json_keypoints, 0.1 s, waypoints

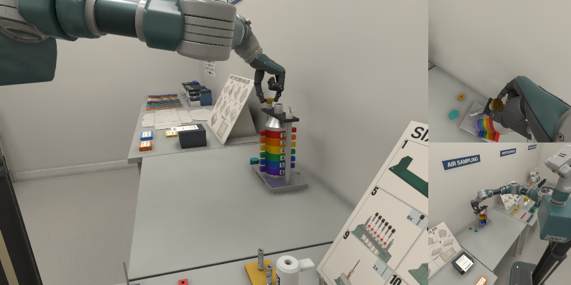R 643 -243 241, 0 0 -100, 90 -44 0, 16, tips 17 25 124, 15 67 125, 6 45 69, -10 42 62, -22 41 56. Base. Camera -11 -833 388, 56 77 -31, 80 -60 -5
{"arm": {"points": [642.6, -242.8, 360.6, 626.3, -234.9, 240.6, 658.7, -251.0, 240.6], "thumb": [16.7, 24.8, 124.3], "index": [14.9, 67.1, 125.0], "middle": [6.4, 44.9, 69.0], "ring": [-9.6, 42.2, 62.1], "little": [-21.8, 40.8, 56.1]}, "base": [0.0, 0.0, 0.000]}

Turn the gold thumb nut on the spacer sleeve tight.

{"arm": {"points": [643.4, -242.6, 360.5, 625.3, -234.0, 240.6, 661.4, -251.4, 240.5], "thumb": [12.1, 22.8, 124.4], "index": [19.5, 70.1, 125.0], "middle": [6.4, 44.8, 68.6], "ring": [-9.6, 42.2, 61.8], "little": [-21.5, 40.8, 55.6]}}
